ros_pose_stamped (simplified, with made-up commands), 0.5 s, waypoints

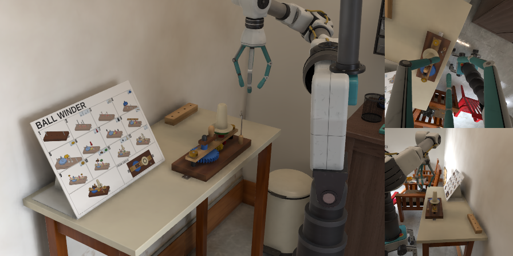R 287 -320 250, 0 0 -100, -90 44 0, 52, tips 0 -33 200, 28 16 200, -28 16 199. Base. Camera 63 1324 869, 23 -88 -43, -97 -25 1
pose: {position: {x: 0.2867, y: -0.3196, z: 0.2498}, orientation: {x: -0.529, y: 0.849, z: 0.000, w: 0.001}}
gripper: {position: 0.0521}
thumb: {thumb_x: 0.0000, thumb_y: -0.0332, thumb_z: 0.1996}
index: {index_x: 0.0278, index_y: 0.0160, index_z: 0.1996}
middle: {middle_x: -0.0279, middle_y: 0.0159, middle_z: 0.1995}
base: {forward: 0.0000, left: 0.0000, turn_left: 0.000}

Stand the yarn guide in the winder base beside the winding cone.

pose: {position: {x: 0.2844, y: -0.3189, z: 0.2527}, orientation: {x: -0.529, y: 0.849, z: 0.001, w: 0.000}}
gripper: {position: 0.1152}
thumb: {thumb_x: 0.0000, thumb_y: -0.0653, thumb_z: 0.1997}
index: {index_x: 0.0571, index_y: 0.0332, index_z: 0.1997}
middle: {middle_x: -0.0569, middle_y: 0.0329, middle_z: 0.1996}
base: {forward: -0.0002, left: -0.0001, turn_left: 0.000}
